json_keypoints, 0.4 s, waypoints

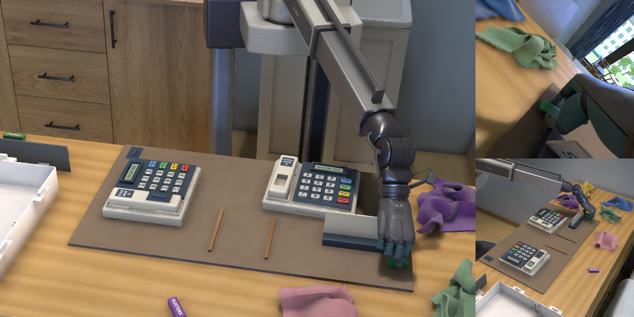R 920 100 25, 0 0 -100, 99 -12 0, 4, tips 15 29 122, 16 63 122, 6 34 81, -8 30 74, -17 31 65. Base. Camera 2026 -414 1025, -83 12 -54, 12 99 3
{"arm": {"points": [919.7, 99.8, 145.5, 907.8, 101.5, 25.5, 931.9, 98.7, 25.5], "thumb": [15.1, 29.4, 121.8], "index": [15.6, 63.4, 122.4], "middle": [6.2, 33.9, 81.5], "ring": [-8.5, 29.8, 73.6], "little": [-16.7, 30.7, 64.6]}, "base": [0.0, 0.0, 0.000]}

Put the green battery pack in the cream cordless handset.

{"arm": {"points": [919.7, 99.5, 165.1, 910.0, 101.1, 45.1, 929.8, 98.7, 45.1], "thumb": [16.1, 42.3, 117.9], "index": [17.4, 51.6, 119.5], "middle": [6.4, 31.9, 75.1], "ring": [-8.3, 28.1, 67.4], "little": [-15.5, 30.0, 58.9]}, "base": [0.0, 0.2, 0.000]}
